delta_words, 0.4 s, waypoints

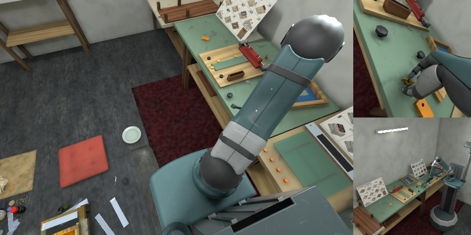R 378 768 460, 0 100 0, 62 0 79, 13, tips 15 27 124, 15 67 125, 6 43 74. Base. Camera 766, 0 87 50, 100 0 0

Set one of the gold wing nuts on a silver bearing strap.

R right 0 tipaway 0 close 7t500505500i500496500m500501500 B500500500
